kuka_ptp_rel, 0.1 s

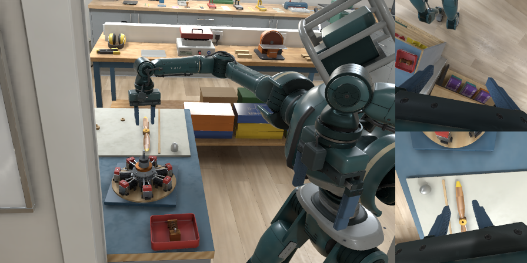R joints 105 77 -103 82 -87 92 -81, 436 -524 125, 0 1 -100, 100 -8 0, 46. L joints -7 125 42 114 -44 100 -136, 307 281 352, 0 0 -100, 0 100 0, 110. Torso joints 412. Base. Camera 698 673 743, -33 -82 -47, -94 34 6

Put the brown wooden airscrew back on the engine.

R: PTP_REL {A1 -1.32, A2 0.46, A3 0.06, A4 -4.12, A5 0.02, A6 -1.10, A7 -2.66}
